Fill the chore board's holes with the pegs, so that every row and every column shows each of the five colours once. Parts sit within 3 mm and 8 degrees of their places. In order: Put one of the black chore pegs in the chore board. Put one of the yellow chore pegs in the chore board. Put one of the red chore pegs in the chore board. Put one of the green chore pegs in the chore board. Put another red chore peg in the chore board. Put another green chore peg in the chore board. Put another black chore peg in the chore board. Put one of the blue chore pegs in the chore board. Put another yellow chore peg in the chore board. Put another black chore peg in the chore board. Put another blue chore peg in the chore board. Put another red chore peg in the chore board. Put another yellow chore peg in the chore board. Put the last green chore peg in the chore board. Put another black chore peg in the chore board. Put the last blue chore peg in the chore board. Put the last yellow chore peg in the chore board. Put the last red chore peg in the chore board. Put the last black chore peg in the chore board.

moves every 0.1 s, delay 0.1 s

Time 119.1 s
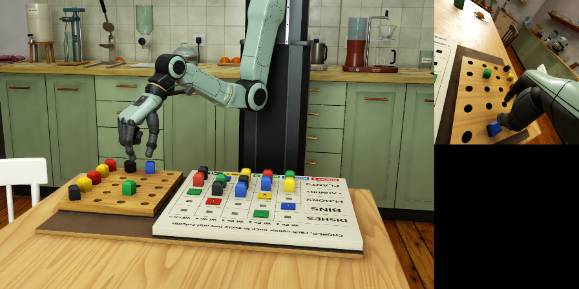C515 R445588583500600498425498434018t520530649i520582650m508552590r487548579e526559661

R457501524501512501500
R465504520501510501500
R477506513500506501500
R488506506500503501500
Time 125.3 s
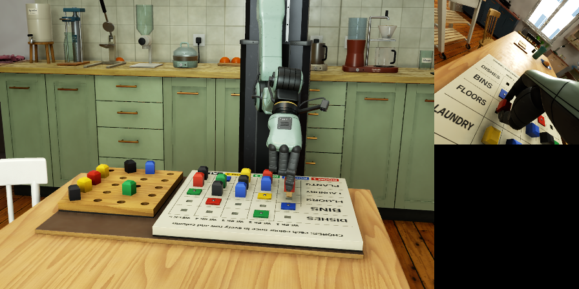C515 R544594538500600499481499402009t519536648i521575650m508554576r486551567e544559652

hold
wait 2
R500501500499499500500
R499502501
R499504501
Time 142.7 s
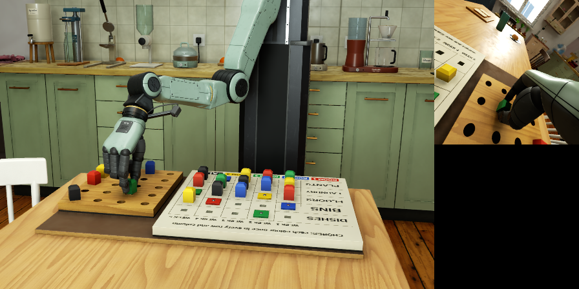C515 R445597546499600498464498407009t519535648i521574650m508553585r487548575e510549640

R507471498m500500496r500501497
R521470494501498500500m500500496r500501497
R535477491501497500500
R544489489500496499500m500500497r500501497
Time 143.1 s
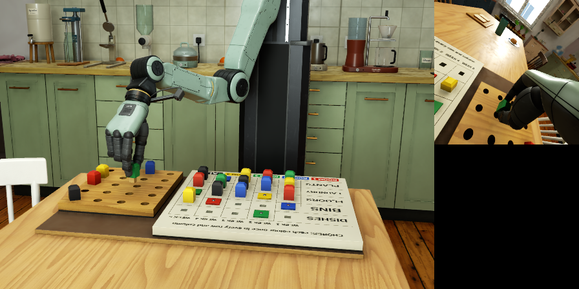C515 R449586545499600498465498406009t519535648i521574650m508553580r487549571e511549639

R548498488500496499500
R548500487500496500500m500501498r500501498
R549500488500496500500
R548500488500496499500
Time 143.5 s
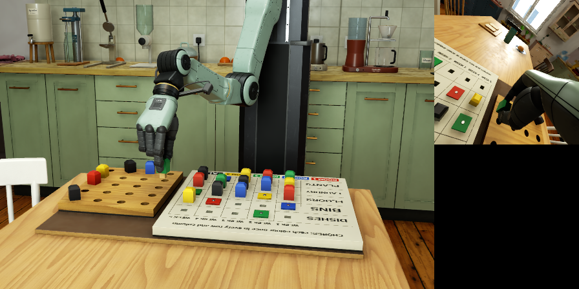C515 R470583539499600498470498405009t519535648i521574650m508553577r487550568e520552639

R548500488500496499500
R548500487500496499500
R548501488500496499500
R548501488500496500500
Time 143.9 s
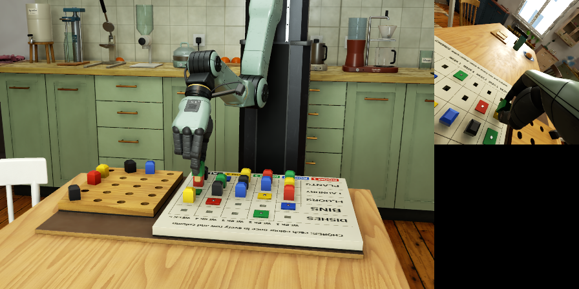C515 R491583534500600498476498403010t519535648i521574650m508554576r487551568e527554640

R543507489500497500500
R535518491500497499500
R523524494
R509522498
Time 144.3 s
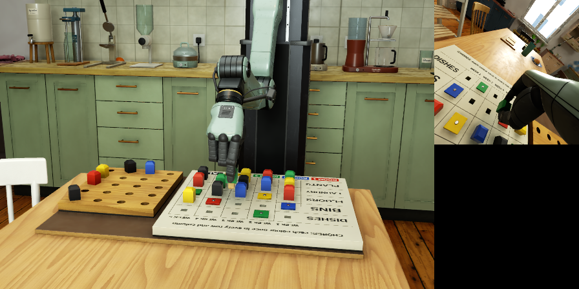C515 R510587529500600499481499402010t519535648i521574650m508554576r487551568e533555640

R501514500
R499506501
R499502500
R500501500
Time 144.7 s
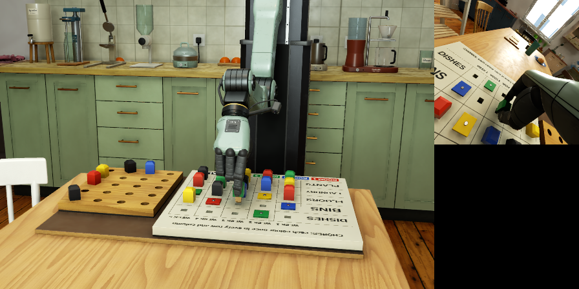C515 R513593528500600499481499402010t519535648i521574650m508554576r487551568e535555641

hold
R500500500
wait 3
R500500499501500501500
hold
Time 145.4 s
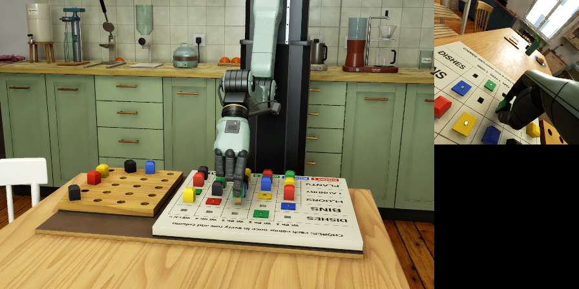C515 R512594528500600499481499402010t519535648i521574650m508554576r487551568e535555641

R500502499
R500504500
R500505500
R500505500
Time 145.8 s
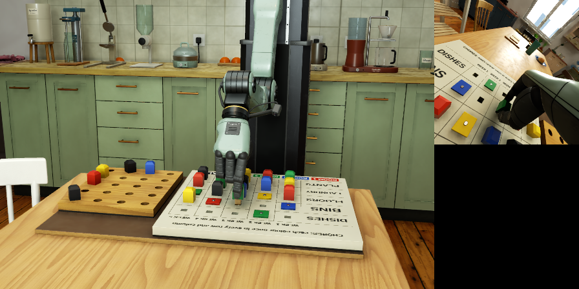C515 R512595528500600499481499402010t519535648i521574650m508554576r487551568e535555641

R500504500
R500504500
R500504500
R500504500
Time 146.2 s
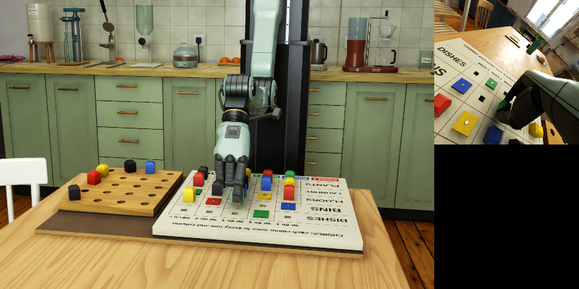C515 R512597528500600499481499402010t519535648i521574650m508554576r487551568e535555641

R500505500
R500505500
hold
hold
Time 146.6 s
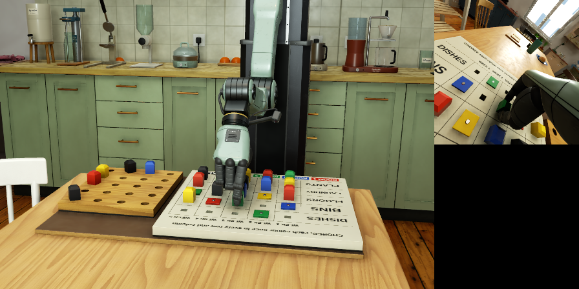C515 R512599528500600499481499402010t519535648i521574650m508554576r487551568e535555641

Rt501511497i502489497r500501500
Rt500504499i500496499
Rt500499500i500501500r500499500
Rr500499500
Rt500499500i500501500
hold
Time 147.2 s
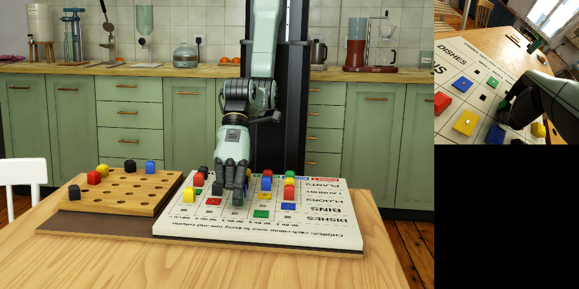C515 R512599528500600499481499402013t519533648i521576650m508554576r487550568e535555641

Rt500497500i499503500
Rt501494500i499507499m500499503r500499503
Rt500495500m500498505r500499506
Rt500499500i499503500m500497506r500498508
R500499500t500502500i500501500m500500507r500499507
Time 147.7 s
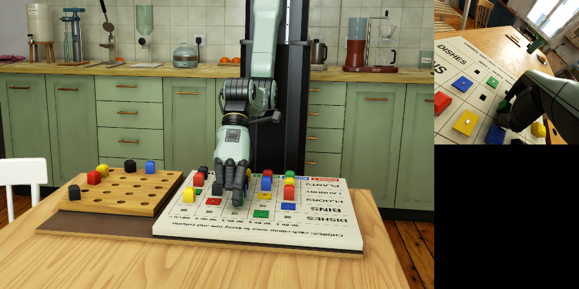C515 R512599528500600499481499402020t519528649i520582650m508552580r487549572e535555641

R500496500m500500506r500499505
R500491500i500499500m500501505r500500503
R500483500r500500502
R498477503m500501502
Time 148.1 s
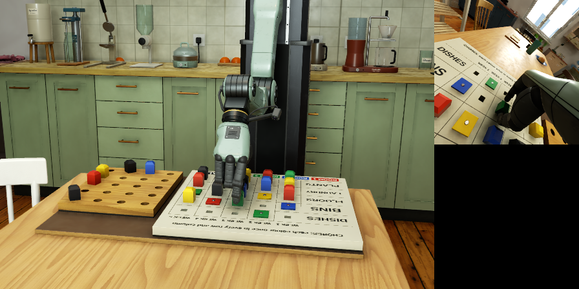C515 R512596528500600499481499402018t519530649i520583650m508552587r487548579e535555641

R484479514500505500500m500501502
R469485526500510500500
R462492533500511500500
R459498535501512500500
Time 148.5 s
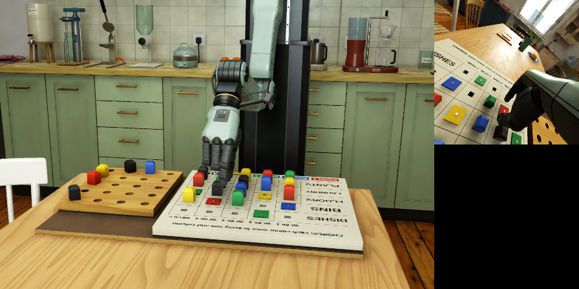C515 R504588536499600499472498404018t519530649i520582650m508553589r487548579e534556644

R459501535501513500500
R459501535501513500500
R459501535500512500500
R459500535500512501500
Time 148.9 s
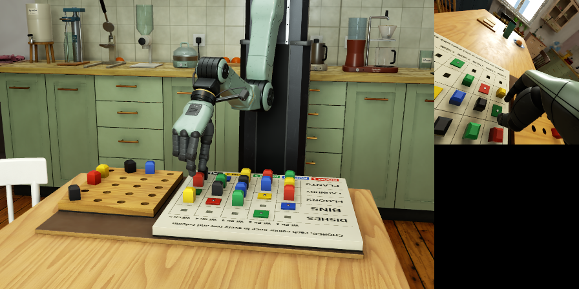C515 R485588551500600499454499411018t519530649i520582650m508553589r487548579e532559653

R459501536501513501500
R459500535501513500500
R460501535501512500500
R460501535500512501500
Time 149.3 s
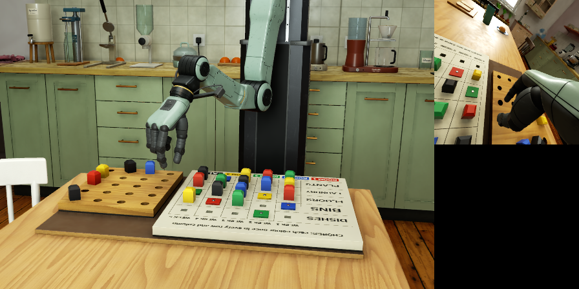C515 R467588567500600499438499421018t519530649i520582650m508553589r487548579e531560659

R459500535500513501500
R459500534501513501500
R460501534501512501500
R462502532501511501500
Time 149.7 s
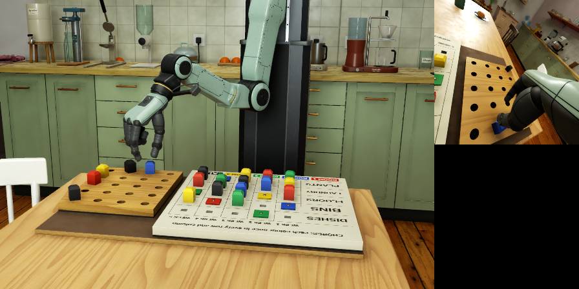C515 R449588583499600499424499435018t519530649i520582650m508553589r487548579e529560662

R472505524500509501500
R483507514500506501500
R493505506
R498501501
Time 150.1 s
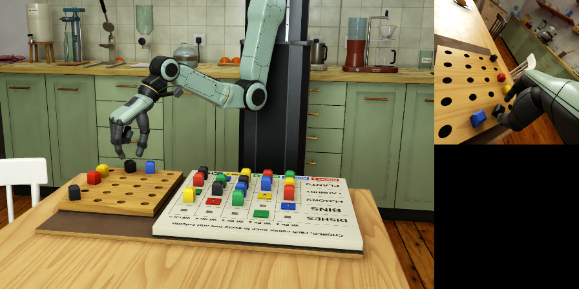C515 R439590592499600499417498444018t519530649i520582650m508553589r487548579e527560663

hold
hold
R500508500
R500517500
R501520500
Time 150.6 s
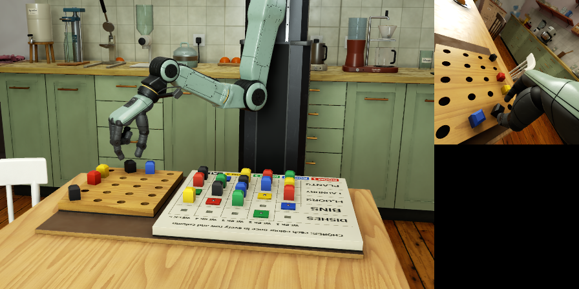C515 R438592592498600499417498444018t519530649i520582650m508553589r487548579e527560664

R501517499
R500511500
hold
hold
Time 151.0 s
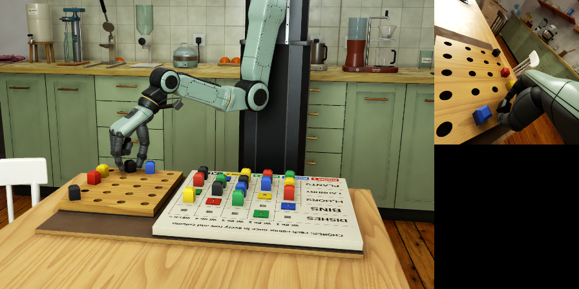C515 R439599592498600499417498444018t519530649i520582650m508553589r487548579e529560665

hold
Rt500503500i500497500
Rt500504500i501495500
Rt500504500i501495500
Rt500504500i501495500
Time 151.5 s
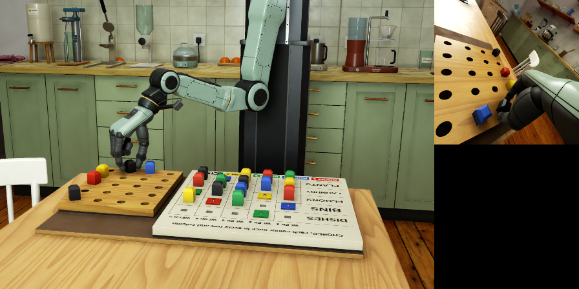C515 R438599592498600499417498444014t520533649i521579650m508553589r487548579e529560665

Rt500504500i500495500
Rt500499500i500499500
Rt500505498i500494498m500500499r500500499
Rt501511497i502489496m500499496r500500496
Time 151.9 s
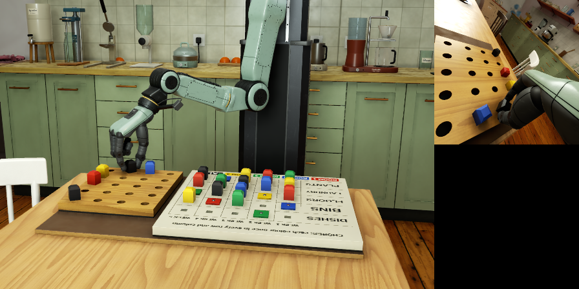C515 R438599592498600499417498444012t519534649i521576650m508553589r487548579e529560665

Rt501515496i502486496
Rm500500496r500500496
R501497500t502515496i502487496m500500496r500500497
R501492500m500500496r500500497
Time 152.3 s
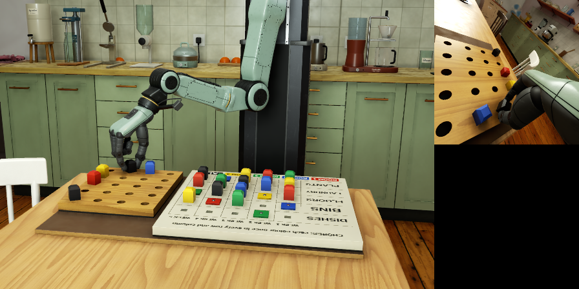C515 R438599592498600499417498444009t519536648i521575650m508552585r487548575e529560665

R500485500m500500496r500501497
R500476500
R507471495500499499500m500500496r500501497
R520470485500495499500
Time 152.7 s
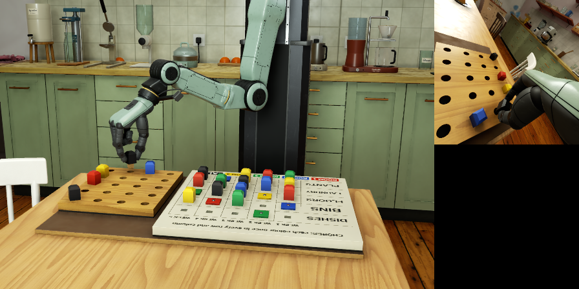C515 R439591592498600499418498444009t519536648i521575650m508553580r487549571e528560664

R531476476501492500500m500501497r500501497
R539489471501490500500
R542498469500489500500
R543500468500489499500m500501499r500502499
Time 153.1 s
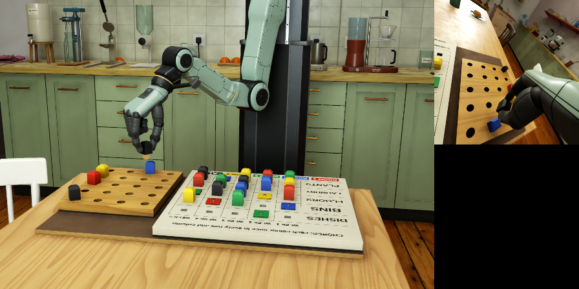C515 R454583581498600499425498433009t519536648i521575650m508554577r487550568e529560661

R542500468500489499500
R542500469499489499500
R543500469499489499500
R543500468500489499500
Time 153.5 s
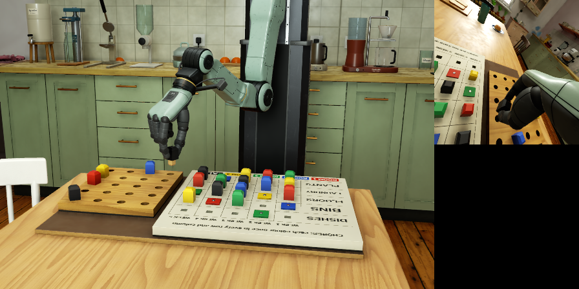C515 R472583567499600499437498422010t519536648i521575650m508554576r487552567e532560660

R542500468500489499500
R542500468499489499500
R542501469499489499500
R543500469499489499500
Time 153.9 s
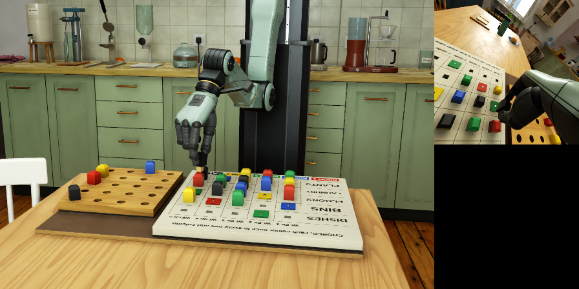C515 R491583553499600499451499413010t519536648i521575650m508554576r487552567e534559655

R543499468499489500500
R542500468500489500500
R542500468500489499500
R542501468499489499500
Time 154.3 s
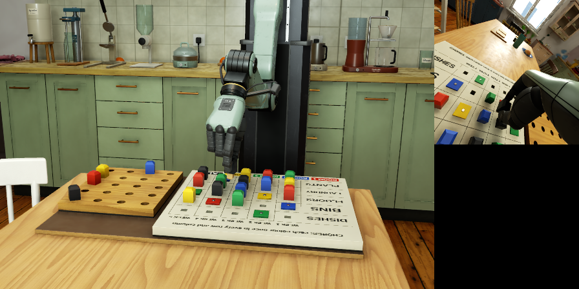C515 R510583538499600500467499406010t519536648i521575650m508554576r487552567e536558648

R539507471499490499500
R532518477499492499500
R520524485499494499500
R508522494
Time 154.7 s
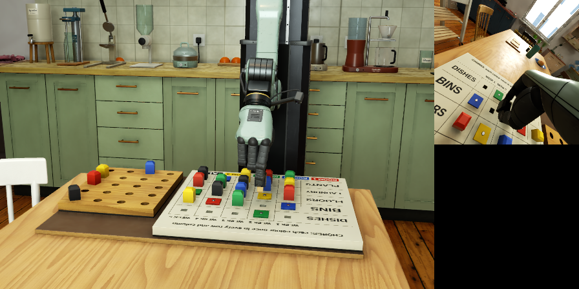C515 R526588527500600499480499402010t519536648i521575650m508554576r487552567e538555640

R501514499
R499507501
hold
R499501500
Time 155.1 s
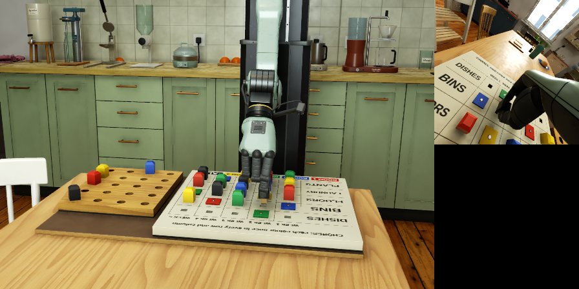C515 R527594526500600498481499402010t519536648i521575650m508554576r487552567e539555641

R499501500
hold
hold
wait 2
R500500500501500501500
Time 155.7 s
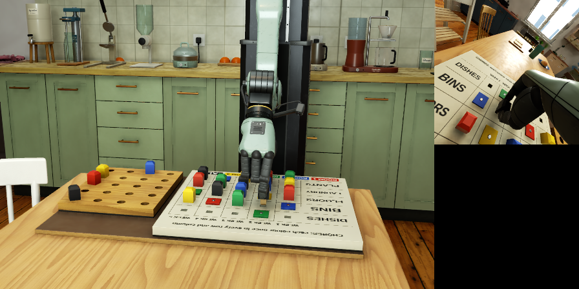C515 R527594526501600498481498402010t519536648i521575650m508554576r487552567e539555641

R499501500
R499503500
R500504500
R500505500
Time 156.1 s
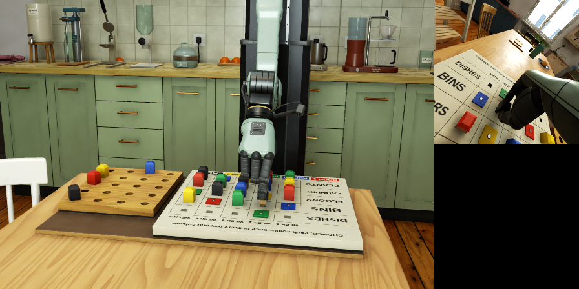C515 R527594526500600499481499402010t519536648i521575650m508554576r487552567e539555640

R500505500
R500504500
R500504500
R500505500
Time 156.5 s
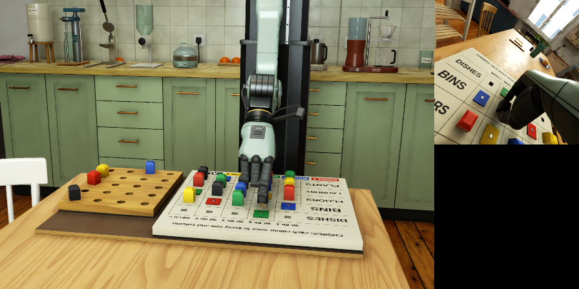C515 R527597526500600499481499402010t519536648i521575650m508554576r487552567e539555641

R500505500
R500504500
R500503501
hold
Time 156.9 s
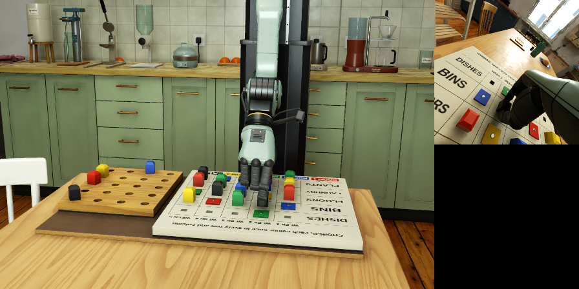C515 R527599526500600499481499402010t519536648i521575650m508554576r487552567e539556641

hold
R500500500
hold
Rt501507498i501493498
Rt500501500i500500501
Rt500499500i500501500
hold
Rt500499500i500500499
Rt500499500i500501500
Rt500496500i499504500
